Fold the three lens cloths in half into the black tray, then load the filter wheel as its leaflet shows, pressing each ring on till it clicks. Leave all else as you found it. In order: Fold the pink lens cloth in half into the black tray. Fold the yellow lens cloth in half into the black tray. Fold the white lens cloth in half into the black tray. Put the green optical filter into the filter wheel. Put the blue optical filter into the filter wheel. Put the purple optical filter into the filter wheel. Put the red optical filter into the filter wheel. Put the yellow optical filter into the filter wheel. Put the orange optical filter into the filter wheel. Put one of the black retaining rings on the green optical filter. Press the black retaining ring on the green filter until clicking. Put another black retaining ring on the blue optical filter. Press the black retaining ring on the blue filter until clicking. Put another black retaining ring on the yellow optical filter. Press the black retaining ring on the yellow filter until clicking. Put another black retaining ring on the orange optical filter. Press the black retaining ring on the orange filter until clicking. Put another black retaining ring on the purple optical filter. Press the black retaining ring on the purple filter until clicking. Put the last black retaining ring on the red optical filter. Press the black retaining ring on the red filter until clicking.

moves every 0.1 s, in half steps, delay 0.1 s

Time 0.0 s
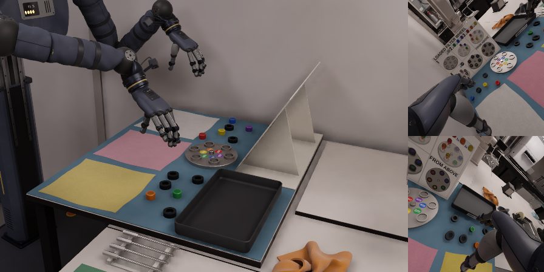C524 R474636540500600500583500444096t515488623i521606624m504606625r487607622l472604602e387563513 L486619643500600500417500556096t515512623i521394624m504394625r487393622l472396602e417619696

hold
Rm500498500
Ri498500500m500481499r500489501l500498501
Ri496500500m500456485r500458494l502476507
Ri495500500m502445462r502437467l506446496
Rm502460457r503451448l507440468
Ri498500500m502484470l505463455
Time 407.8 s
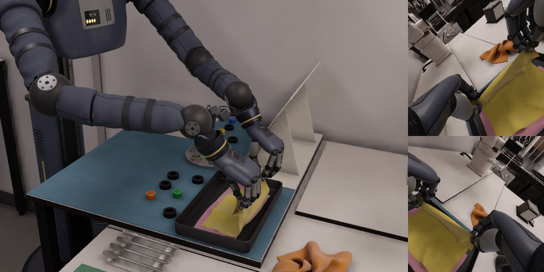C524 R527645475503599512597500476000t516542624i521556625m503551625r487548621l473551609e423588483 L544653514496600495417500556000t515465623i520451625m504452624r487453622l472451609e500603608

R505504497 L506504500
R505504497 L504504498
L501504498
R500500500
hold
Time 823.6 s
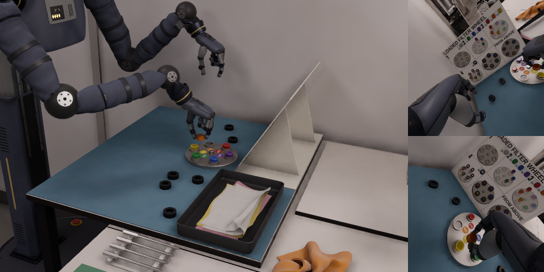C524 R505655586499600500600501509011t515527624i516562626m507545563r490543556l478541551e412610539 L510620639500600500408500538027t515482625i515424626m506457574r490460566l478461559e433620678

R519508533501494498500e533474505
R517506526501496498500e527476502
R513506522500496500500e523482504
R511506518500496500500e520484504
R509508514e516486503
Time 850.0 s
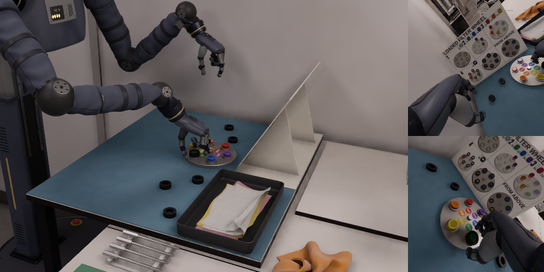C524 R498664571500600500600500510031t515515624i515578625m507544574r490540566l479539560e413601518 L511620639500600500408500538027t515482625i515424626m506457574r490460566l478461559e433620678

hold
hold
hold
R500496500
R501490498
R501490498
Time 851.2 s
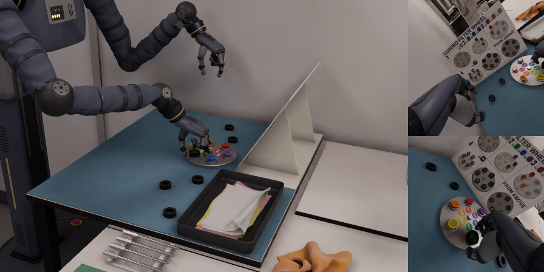C524 R498664571500600500600500510024t515519624i515574625m507544574r490540566l479539560e412601517 L511620639500600500408500538027t515482625i515424626m506457574r490460566l478461559e433620678

Rt500503500i500495500
Rt500503500i500495500
Rt500504500i500495500
Rt500504500i500495500
Rt500499500i500495500
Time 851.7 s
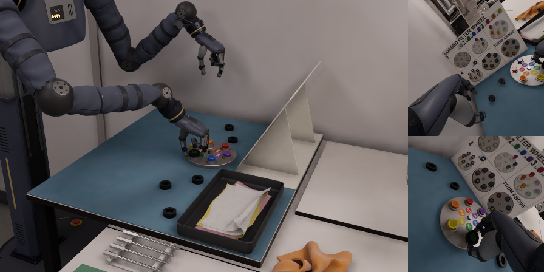C524 R498664571500600500600500510019t515522624i515568626m507544574r490540566l479539560e412601517 L510620639500600500408500538027t515482625i515424626m506457574r490460566l478461559e433620678

Rt500501500i500499500
Rt500506499i501495499m500500499r500500498l500500498
Rt501509498i501494498m500500497r500500497l500500497
Rt501509498i501493498r500500497l501500497
Rt501508499m500500497r500500497l501500497
Rm500500497r500500497
Rm500500497r500500497l500500498
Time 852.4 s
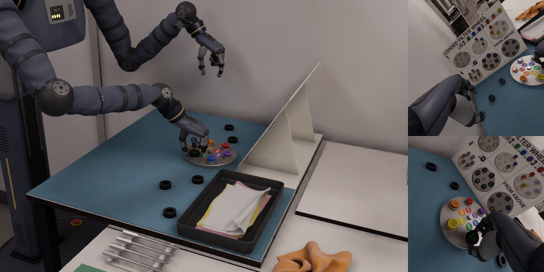C524 R498664571500600500600500510017t515523624i515566625m507544569r490540561l479539555e412601517 L511620639500600500408500538027t515482625i515424626m506457574r490460566l478461559e433620678

Rm500500497r500500497l500501498
hold
Rm500500497r500501498l500501498
hold
hold
Rm500501499r499501499l500501499
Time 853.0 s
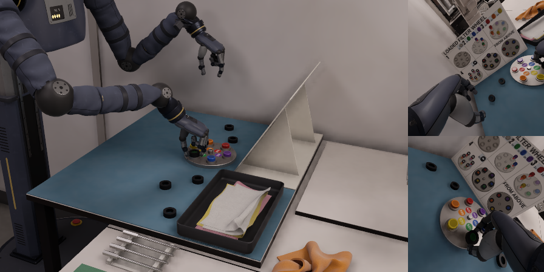C524 R498664571500600500600500510018t515523624i515567625m507545564r490541558l478541552e412601517 L511620639500600500408500538027t515482625i515424626m506457574r490460566l478461559e433620678

hold
hold
R500498500
hold
R500496500
R500494500
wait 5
R500500500
hold
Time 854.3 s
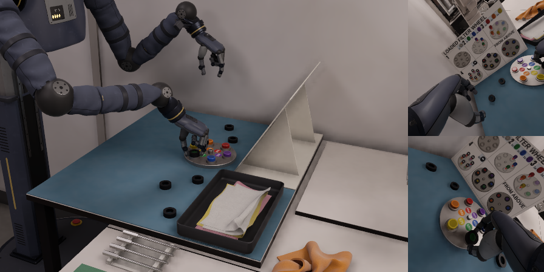C524 R498664571500600500600500510018t515523625i515566625m507545564r490541558l478541552e412601517 L511620639500600500408500538027t515482625i515424626m506457574r490460566l478461559e433620678

hold
hold
R500500500
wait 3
Rt501506499i500495499r500501500
Rt500502500i500499500r500501500
Rt500499500i500501500r500499500
Rt500498500i500502500r500499500
Rt500497500i500503500
Rt500496500i500505500
Rt500494500i500509500m500499505r500500503l500499504
Rm499500506l500499503
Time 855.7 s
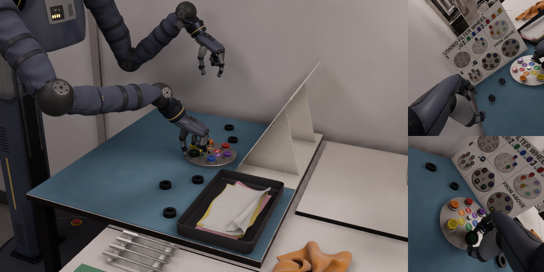C524 R498664571500600500600500510025t515519625i515572625m507545564r490541558l478541552e412601517 L511620639500600500408500538027t515482625i515424626m506457574r490460566l478461559e433620678

Rt500498500m499500506
Rm500499505r500500502l501498503
Rm500499504r500500502
Rr500500502l501499503
R500498500r500500502
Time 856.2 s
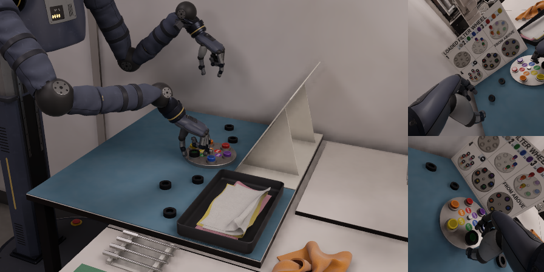C524 R498664571500600500600500510030t515515625i515578625m506543573r490541562l479538557e412601517 L511620639500600500408500538027t515482625i515424626m506457574r490460566l478461559e433620678

R500490500r500500502
R499482502r500500502l500500501
R499480502r500500502
R500482500
R501482498l500501501
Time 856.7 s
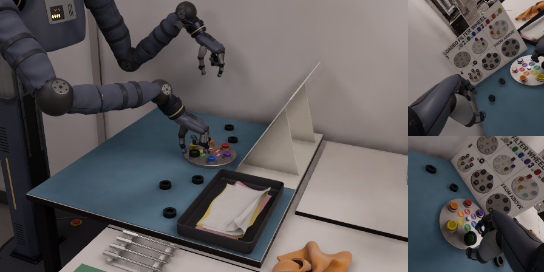C524 R498660571500600500600500510030t515515625i515578625m506543574r490541565l479538559e413600516 L510620639500600500408500538027t515482625i515424626m506457574r490460566l478461559e433620678

R500484500
R500488497
R501492493500502500500
R502494483500504500500
R501494474500504500500
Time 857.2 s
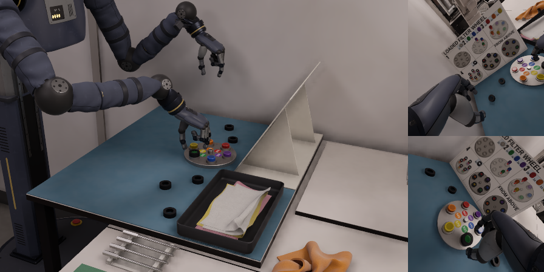C524 R498657570500600500600500509030t515515625i515578625m506543574r490541566l478539560e413599515 L510620639500600500408500538027t515482625i515424626m506457574r490460566l478461559e433620678

R503494463500504500500
R504496456500506500500
R504498450500506500500
R504498447500504500500
R505498449500506500500
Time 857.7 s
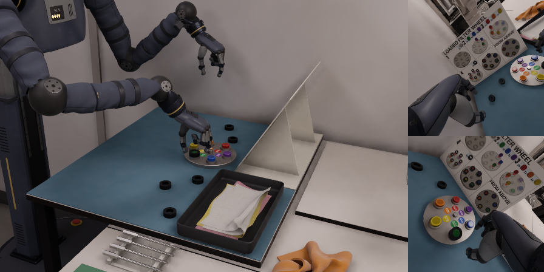C524 R499656559500600500600500504030t515515625i515578625m506543574r490541566l478539560e410598509 L511620639500600500408500538027t515482625i515424626m506457574r490460566l478461559e433620678

R504500453500506500500e493488478
R504504456500506500500
R504506456
R503510460500504500500
R503510466500506500500
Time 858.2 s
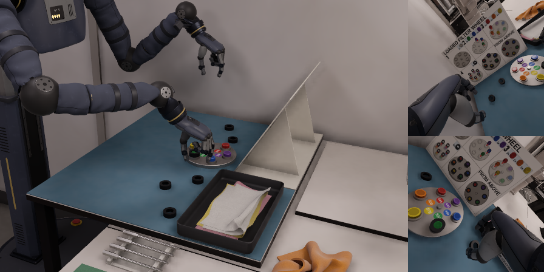C524 R500657546500600500600500500030t515515625i515578625m506543574r490541566l478539560e408596504 L511620639500600500408500538027t515482625i515424626m506457574r490460566l478461559e433620678

R501510474
R503510479500504500500
R502510483
R501510487
R501512490
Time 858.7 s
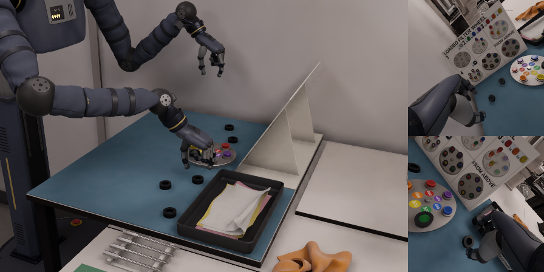C524 R501660540500600500600500496030t515515625i515578625m506543574r490541566l478539560e406596504 L511620639500600500408500538027t515482625i515424626m506457574r490460566l478461559e433620678

R501512493
R500512497
R500512497
hold
hold
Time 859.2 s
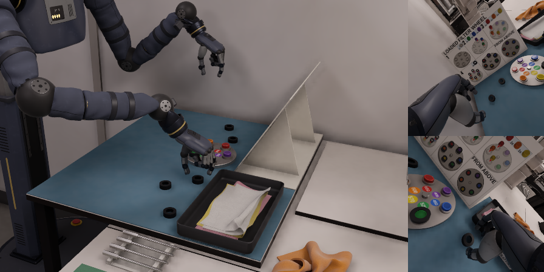C524 R501663539500600500600500496030t515515625i515578625m506543574r490541566l478539560e406597504 L511620639500600500408500538027t515482625i515424626m506457574r490460566l478461559e433620678

hold
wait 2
R500504500
R500510500
R498518499
R498522499
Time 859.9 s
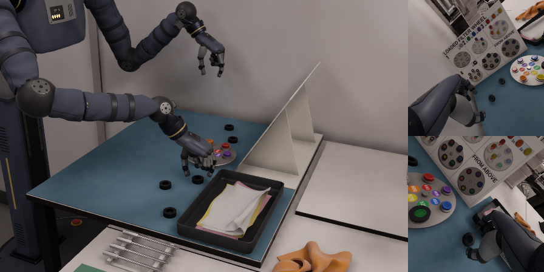C524 R501665539500600500600500496030t515515625i515578625m506543574r490541566l478539560e406598505 L510620639500600500408500538027t515482625i515424626m506457574r490460566l478461559e433620678

R500520500
R502514501
hold
hold
hold
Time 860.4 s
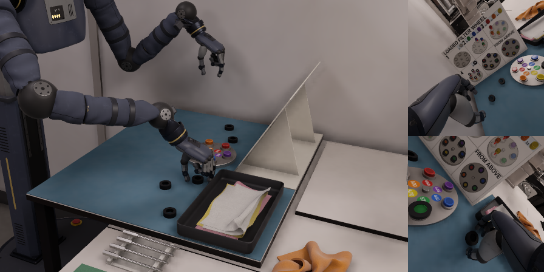C524 R501668539500600500600500496030t515515625i515578625m506543574r490541566l478539560e406599506 L510620639500600500408500538027t515482625i515424626m506457574r490460566l478461559e433620678

Rt500506500i500495500
hold
Ri500495500
Rt500505500i500495500
Rt500505500i500495500
Rt500505500i500495500
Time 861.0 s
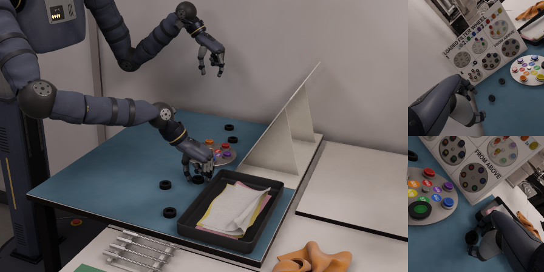C524 R501668539500600500600500496019t515523625i515570625m506543574r490541566l478539560e406599506 L510620639500600500408500538027t515482625i515424626m506457574r490460566l478461559e433620678

Rt500506500i500495500
Rt500504499i500496499
Rt501508498i501492498m500500498r500500498l501500498
Rt501510497i501490497m500500497r500500497
Rm500500497l501500497
Rt501511498i501490498m500500497r500500497
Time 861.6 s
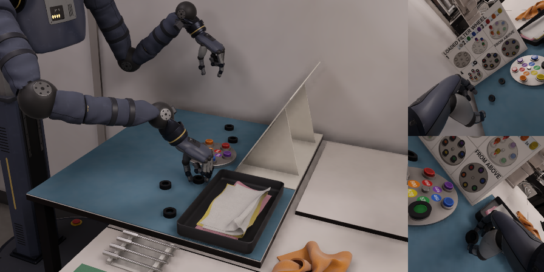C524 R501668539500600500600500496016t515525624i515568625m506543571r490541563l479539558e406599506 L511620639500600500408500538027t515482625i515424626m506457574r490460566l478461559e433620678

Rm500500497r500500497l501500497
Rm500500497
Ri502489498m500500497r500500497l500500498
Rm500500497l500500498
hold
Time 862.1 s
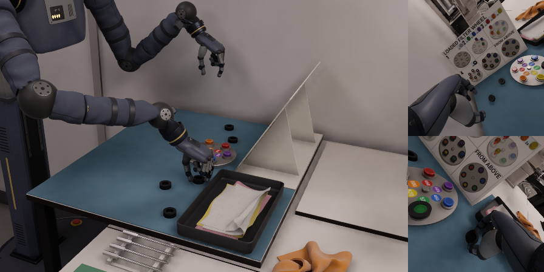C524 R501668539500600500600500496016t515526625i515569626m506544566r490540559l479540554e406599506 L511620639500600500408500538027t515482625i515424626m506457574r490460566l478461559e433620678

Rm500500497r500501498l500501498
hold
hold
R500492500m500501499r500501499l500501499
R500484500
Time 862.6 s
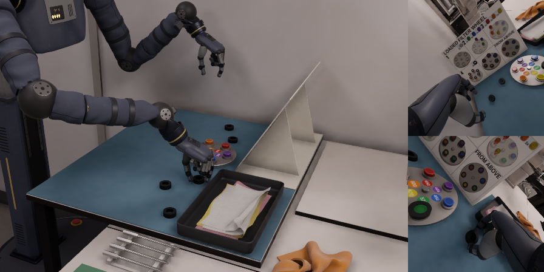C524 R501668539500600500600500496016t515526625i516569626m506544563r490541557l479541552e406599506 L511620639500600500408500538027t515482625i515424626m506457574r490460566l478461559e433620678

R500476500
R500474503m500501500r499501499
R503470508e507486492
R507470514
R510468528500498500500
